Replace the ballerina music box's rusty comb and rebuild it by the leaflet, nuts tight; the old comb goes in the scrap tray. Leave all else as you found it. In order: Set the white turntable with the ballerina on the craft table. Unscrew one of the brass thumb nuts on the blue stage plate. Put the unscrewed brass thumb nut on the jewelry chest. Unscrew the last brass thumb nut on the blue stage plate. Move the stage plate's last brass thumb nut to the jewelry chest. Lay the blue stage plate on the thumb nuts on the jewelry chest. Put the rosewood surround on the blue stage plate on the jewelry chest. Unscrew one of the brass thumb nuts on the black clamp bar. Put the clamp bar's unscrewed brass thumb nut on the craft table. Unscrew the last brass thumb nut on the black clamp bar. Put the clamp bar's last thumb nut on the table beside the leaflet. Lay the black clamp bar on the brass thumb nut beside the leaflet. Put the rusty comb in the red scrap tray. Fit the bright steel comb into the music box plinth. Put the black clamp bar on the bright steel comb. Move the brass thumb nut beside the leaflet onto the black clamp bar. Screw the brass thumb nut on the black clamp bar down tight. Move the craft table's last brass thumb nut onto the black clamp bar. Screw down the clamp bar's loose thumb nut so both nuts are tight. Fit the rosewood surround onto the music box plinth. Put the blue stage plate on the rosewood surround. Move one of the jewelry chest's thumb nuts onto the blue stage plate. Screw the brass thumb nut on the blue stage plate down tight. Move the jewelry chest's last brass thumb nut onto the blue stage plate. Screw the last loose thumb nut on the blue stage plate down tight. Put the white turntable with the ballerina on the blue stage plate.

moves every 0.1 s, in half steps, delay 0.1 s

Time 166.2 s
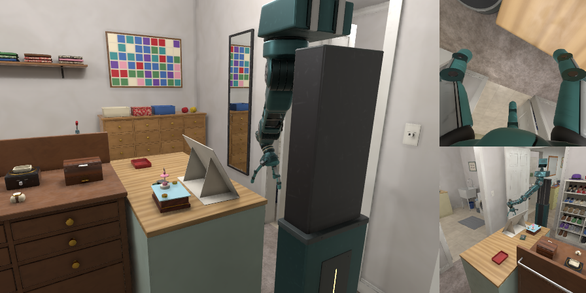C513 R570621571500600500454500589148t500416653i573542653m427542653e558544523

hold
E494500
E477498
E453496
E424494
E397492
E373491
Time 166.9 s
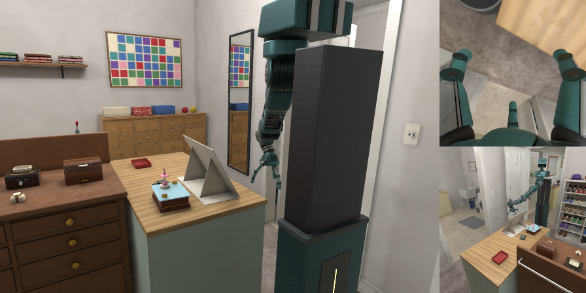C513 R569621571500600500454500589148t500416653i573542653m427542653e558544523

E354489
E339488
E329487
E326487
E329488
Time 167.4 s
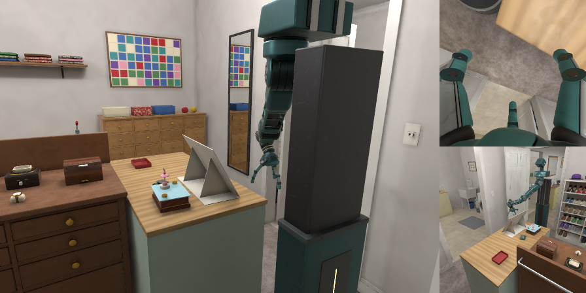C513 R569621571500600500454500589148t500416653i573542653m427542653e558544523

E339488
E354489
E374491
E398493
E426495
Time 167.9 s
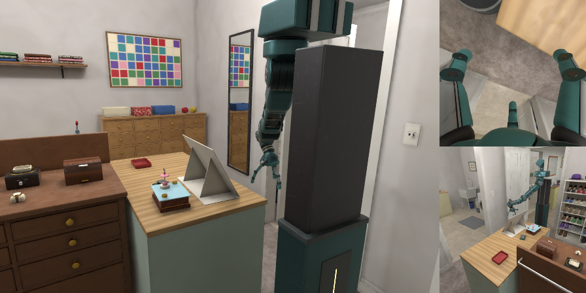C513 R569621571500600500454500589148t500416653i573542653m427542653e558544523

E456496
hold
hold
hold
hold
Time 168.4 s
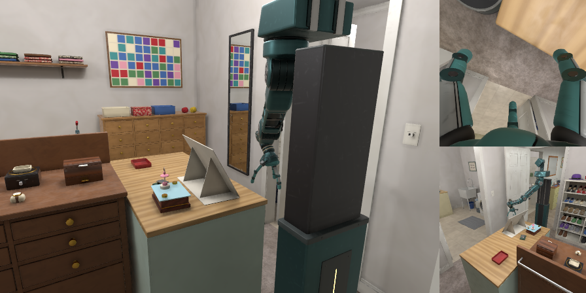C513 R569621571500600500454500589148t500416653i573542653m427542653e558544523

hold
hold
R499496502494502501500t500502500i498499500m502499500
R499490502490502500500t500508500i494496500m506496500
R502482501490504500500t500512500i490494500m510494500
R500480500493504500500t500511500i490494500m510494500
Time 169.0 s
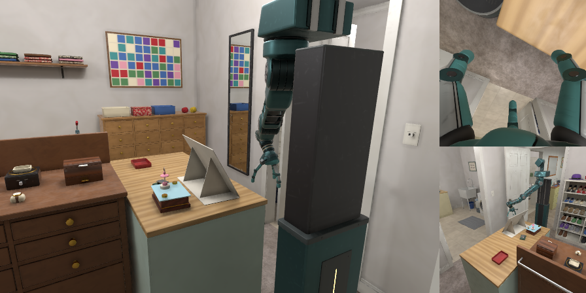C513 R569620571500600496455504589141t500421653i568539653m432539653e558539527

R500476500494504498500t500508500i491495500m509495500
R498474503496502499500t500505500i491495500m509495500
R491476520503490507500t500504500i491495500m509495500
R482478544513476514500t500505500i491495500m509495500
R475472561520464516500t500507500i491495500m509495500
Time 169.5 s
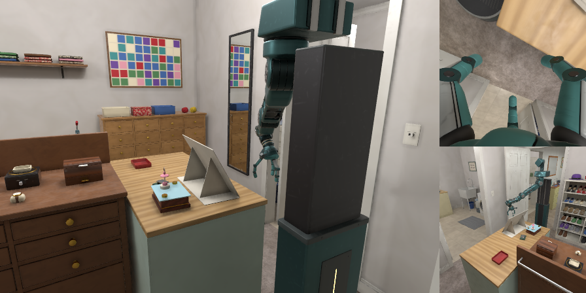C513 R568613574497600494452504588111t500433653i554531653m446531653e558533531

R469462566524454519500t500508500i490494500m510494500
R467452565526448518500t500509500i490494500m510494500
R467444558527446514500t500508500i490494500m510494500
R470440547526446511500t500508500i490494500m510494500
R473436539527444507500t500508500i495497500m505497500
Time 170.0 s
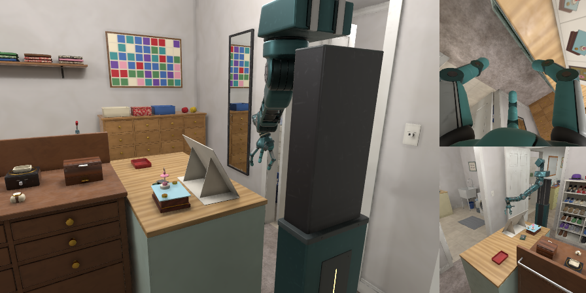C513 R559601591480597511420478556081t500445653i540523653m460523653e556537529

R475432529526444501500t500509500i495497500m505497500
R479430520524444497500t500512500
R483426510523444491500t500504499i492495498m508495498
R486426503522444489500t500517495i477487491m523487491
R492424494523444484500t500503500i501500500m499500500
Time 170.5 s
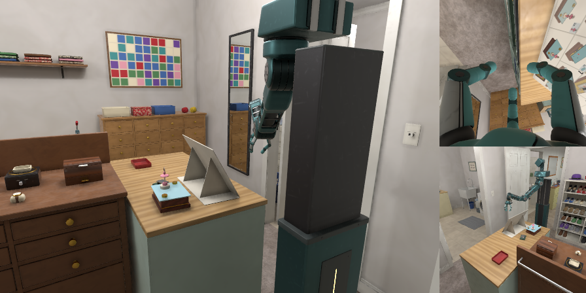C513 R553582597474594520404473502058t500458652i531518652m469518652e553544524

R497424486522446479500
R501424477523450474500
R505422472522452472500
R511424466520454468500
R514428461519458465500
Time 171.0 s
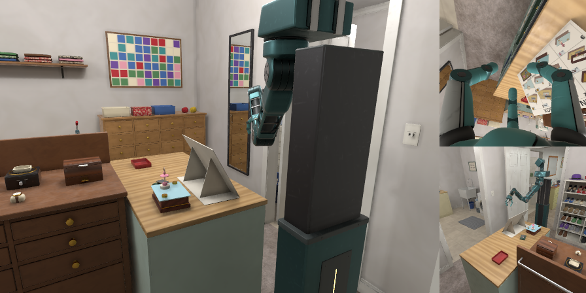C513 R554561592484594530412499453060t500461653i533519653m467519653e551550518

R517436461518466466500
R516446463516474470500
R513458470511480476500
R511472476507486483500
R508484488504494491500
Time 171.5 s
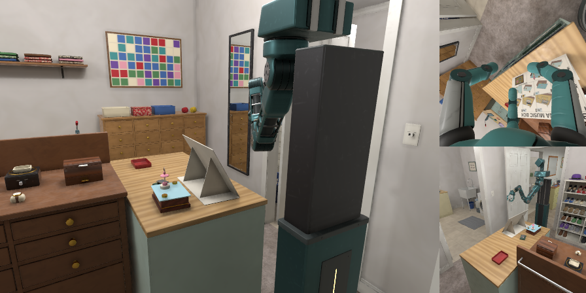C513 R558546583500591541431530434060t500461653i533519653m467519653e549555513

hold
hold
hold
B500500502
B500500506
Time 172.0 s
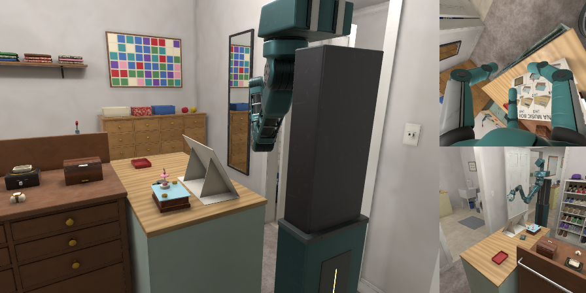C513 R559545582502591542433532433060t500461653i533519653m467519653e549555513

B500500513
B499500520
R497500500 B499500527
B499500533
R498500499 B500500540
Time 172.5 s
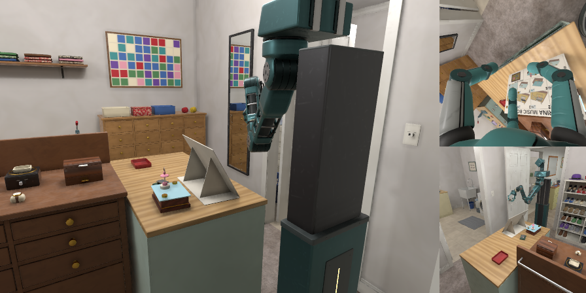C513 R550545581499591542437532429060t500461653i533519653m467519653e545555512

R498500499 B499500546
B499500551
R499500499 B499500556
R499500499500498500500 B499500561
B498500566
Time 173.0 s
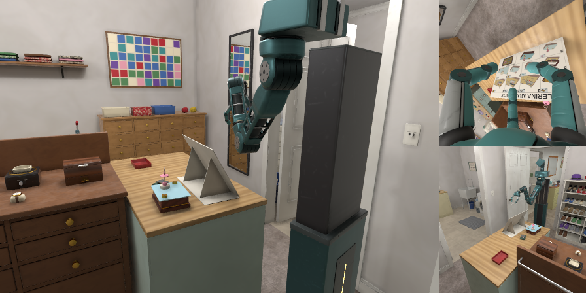C513 R523545576491591541452532419060t500461653i533519653m467519653e533555507

B498500570
B498500574
B499500577
B499500580
B498500582
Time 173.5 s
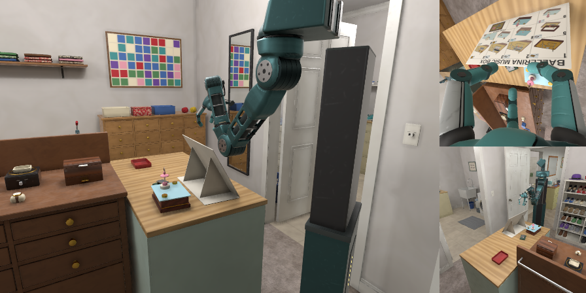C513 R488545559480591537476532408060t500461653i533519653m467519653e517555496

R499500498 B498500584
B498500585
B498500586
B498500586
B498500586
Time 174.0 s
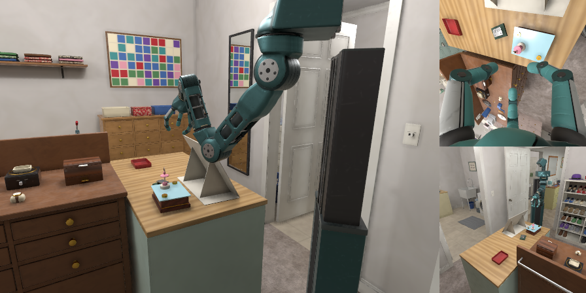C513 R455545529470591529506532406060t500461653i533519653m467519653e502555478

B498500584
B498500582
B498500580
B498500577
B499500574
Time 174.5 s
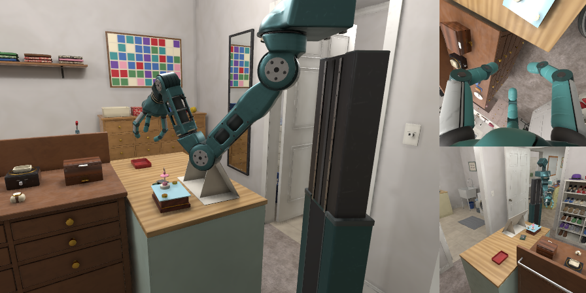C513 R434545491462591518535532412060t500461653i533519653m467519653e494555456

B499500571
B498500567
B498500561
B499500556
R501498503 B499500551
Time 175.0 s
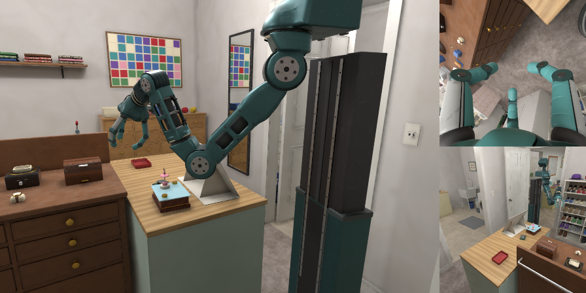C513 R425545456459591508555532423060t500461653i533519653m467519653e492555437

B499500546
B499500539
B499500533
B499500526
R501500503 B500500520
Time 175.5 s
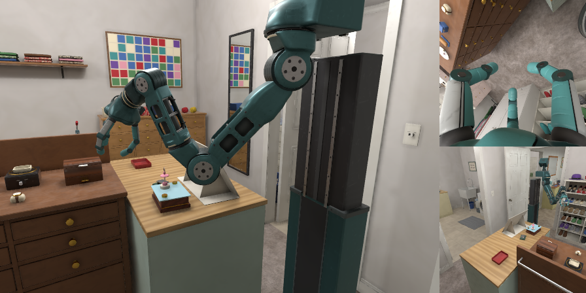C513 R425545435458591502566532433060t500461653i533519653m467519653e494555425

B500500513
R499500502500502500500 B500500506
B502500501
B508500498
B515500497
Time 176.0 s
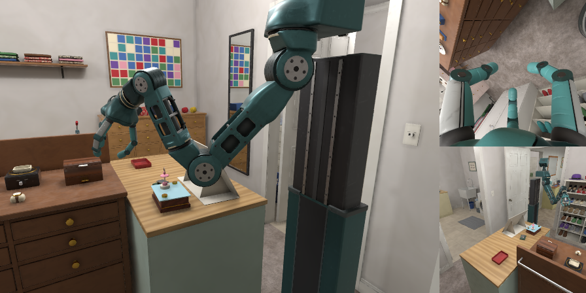C513 R424545431458591501568532434060t500461653i533519653m467519653e494555422

B523500495
B530500493
B537500492
B544500491
B550499490
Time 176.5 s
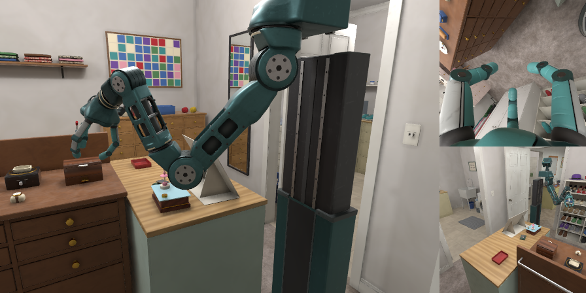C513 R411545426458591502567532433060t500461653i533519653m467519653e482555417

B555499489
B559499490
B563499490
R498502499 B567499489
B570499488
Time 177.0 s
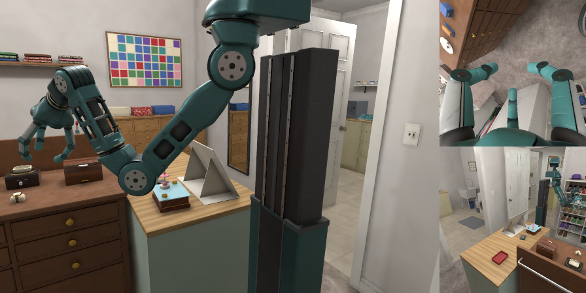C513 R383545418458591503564532430060t500461653i533519653m467519653e455555406

B571499488
B572499488
B573499488
B573499487
B571499487
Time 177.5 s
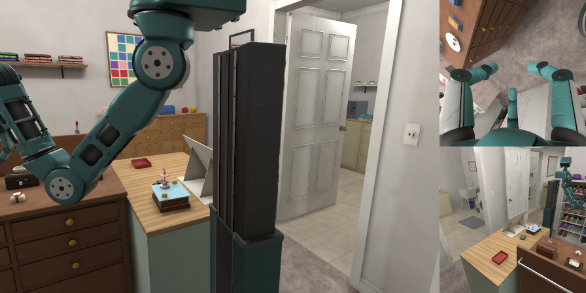C513 R347545409458591505561532427060t500461653i533519653m467519653e419555394

B569499488
B566499489
B562499490
B558499490
B554500491
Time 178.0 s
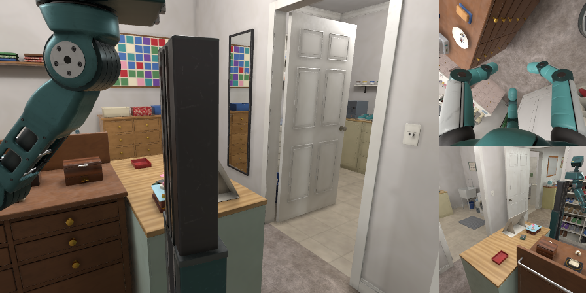C513 R314545402459591507557532425060t500461653i533519653m467519653e385555384

B549500492
B542500492
B535500493
B529500495
B522500495
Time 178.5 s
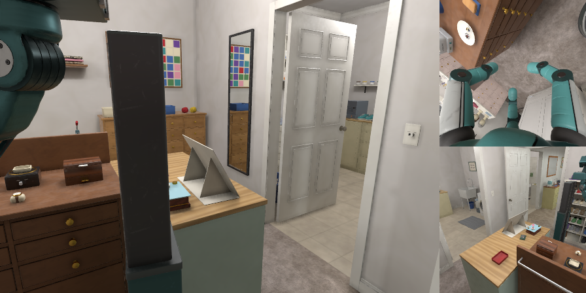C513 R292545398459591509555532423060t500461653i533519653m467519653e362555377

B514500497
B507500499
hold
hold
hold
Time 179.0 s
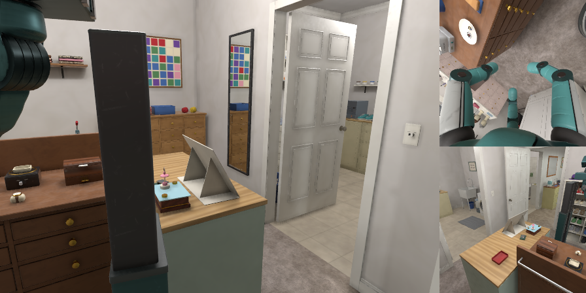C513 R288545397459591509555532423060t500461653i533519653m467519653e355555376

hold
hold
hold
B500500498
B502500494
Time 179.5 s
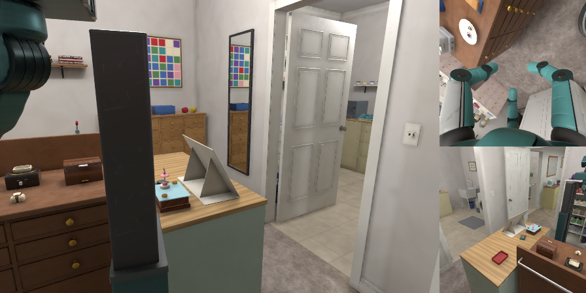C513 R288545397459591509555532423060t500461653i533519653m467519653e355555376

B503500489
B505500484
B506500478
B508500473
R499500502 B509500468
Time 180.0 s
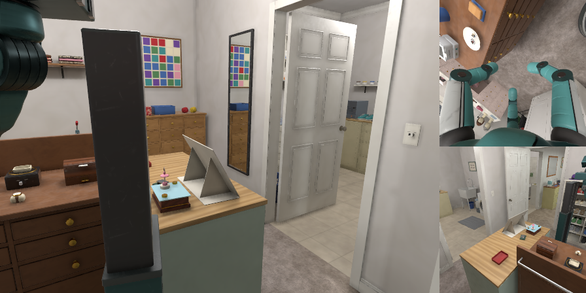C513 R287545405459591511550532420060t500461653i533519653m467519653e353555379

B510500464
B511500459
B513499454
B514499449
B515499446
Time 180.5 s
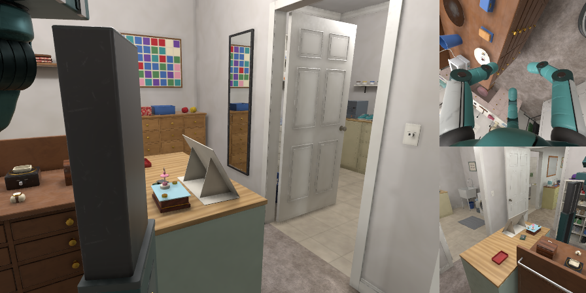C513 R287545425461591517537532413060t500461653i533519653m467519653e349555388

R500500502 B516499442
B518499438
B519499435
B520499431
B520499428
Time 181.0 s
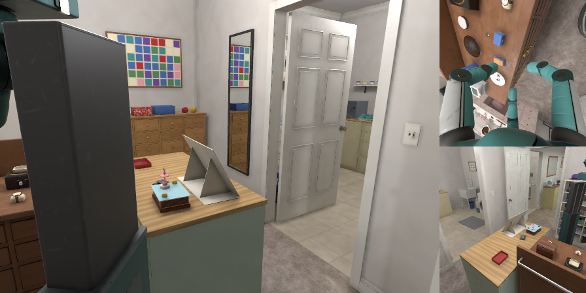C513 R292545454466591525517532407060t500461653i533519653m467519653e344555404

B521498425
B522498422
R502500502 B522498421
B523498420
B524498417
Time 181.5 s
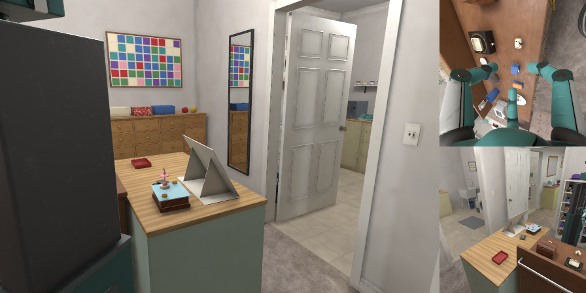C513 R309545488475591534489532406060t500461653i533519653m467519653e344555425

B524498415
B524498415
B524498414
B524498413
B524498413
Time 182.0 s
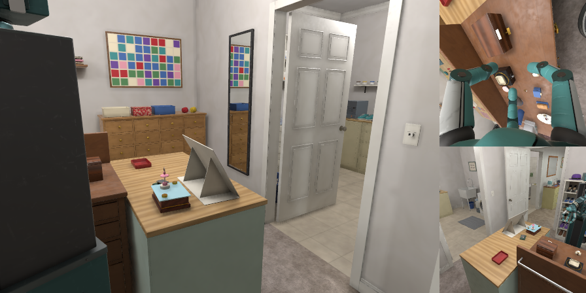C513 R337545519487591540460532414060t500461653i533519653m467519653e350555448

B525498414
B525498414
B524498414
B523497415
B523497417
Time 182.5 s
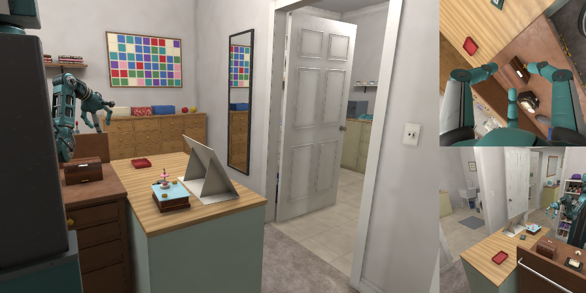C513 R374545539501591542434532432060t500461653i533519653m467519653e364555468

B523498421
B522498424
B522498424
B521498425
B520498429
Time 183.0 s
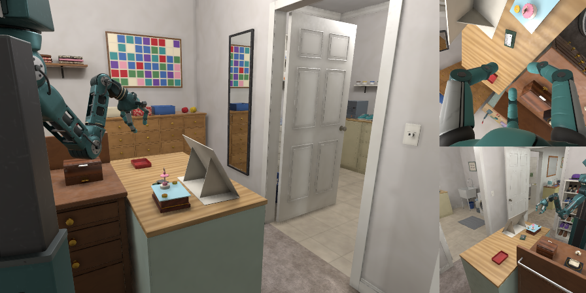C513 R412545546513591540417532454060t500461653i533519653m467519653e382555481

B519498432
B518498436
B517498439
R498500500 B516498443
B515498448
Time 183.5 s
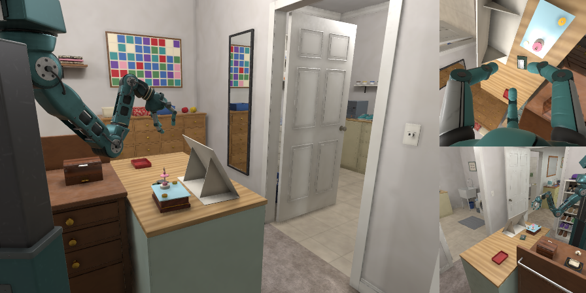C513 R445545543523591535408532476060t500461653i533519653m467519653e399555488

B514498452
B512498456
B511498460
B509499465
B508499470
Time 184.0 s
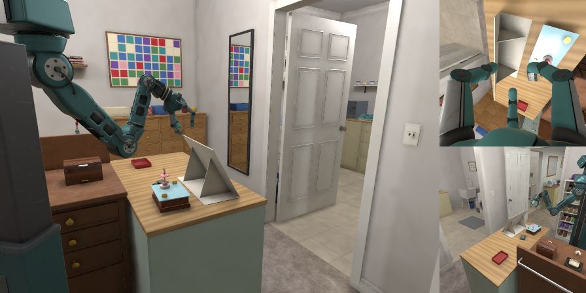C513 R466545537528591531406532492060t500461653i533519653m467519653e412555490

R498500500 B507499474
B506499478
B504499484
R498498500 B502499489
R498498500 B501499493
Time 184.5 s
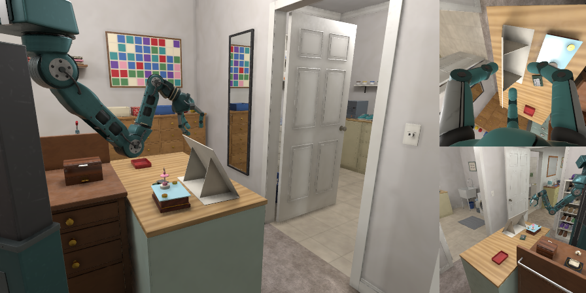C513 R475545533531591529405532499060t500461653i533519653m467519653e419555490

hold
hold
hold
B500500500
E509501
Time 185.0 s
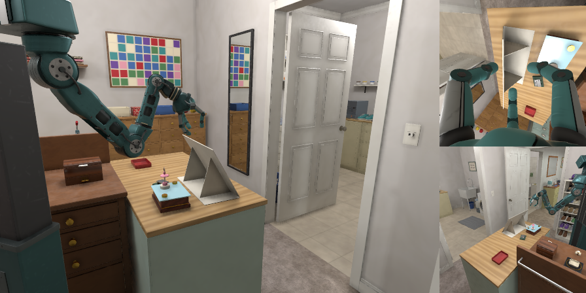C513 R475545533531591529405532500060t500461653i533519653m467519653e419555490

E531503
E562505
E595507
E623509
E642510
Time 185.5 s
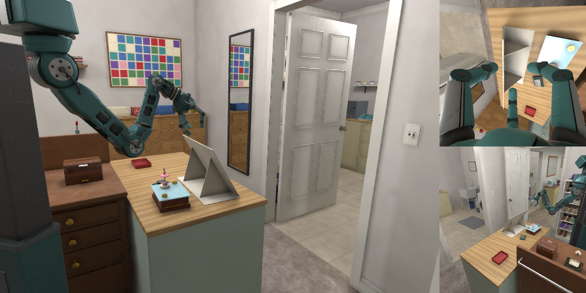C513 R475545533531591529405532500060t500461653i533519653m467519653e419555490

E651511
E649511
E637510
E614509
E583506
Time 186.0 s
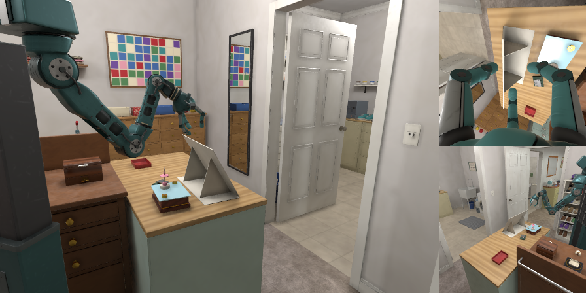C513 R475545533531591529405532500060t500461653i533519653m467519653e419555490

E548504
hold
hold
hold
hold
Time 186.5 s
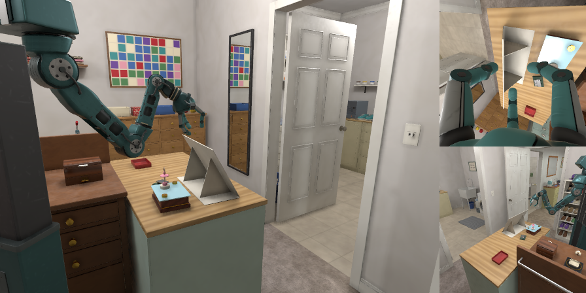C513 R475545533531591529405532500060t500461653i533519653m467519653e419555490

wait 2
R482522513496500506500
R464546527494498514500
R447566538491498518500
R435578539487500520500
R425584538484502521500
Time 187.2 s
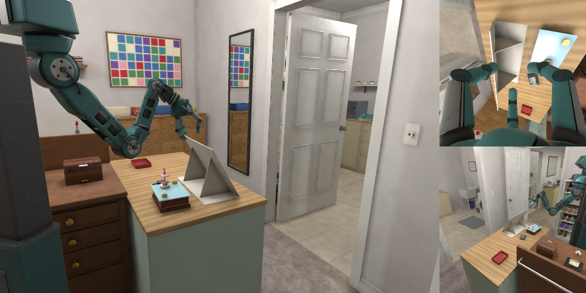C513 R469553537523594525403524498060t500461653i533519653m467519653e415557491

R421586530484502521500
R420584524483502520500
R423580516483502515500
R431570510484502513500
R442558505485502510500
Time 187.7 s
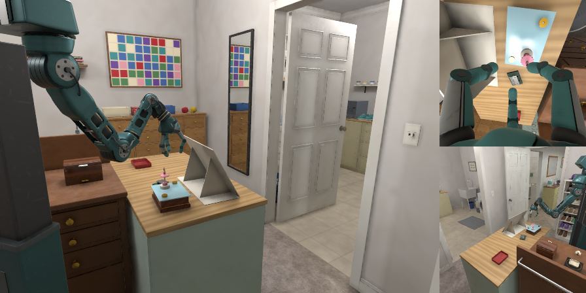C513 R447576545506599510400506498060t500461653i533519653m467519653e404561491

R455544500488502508500
R468532498492500506500
R484516499496500502500
hold
R500500500
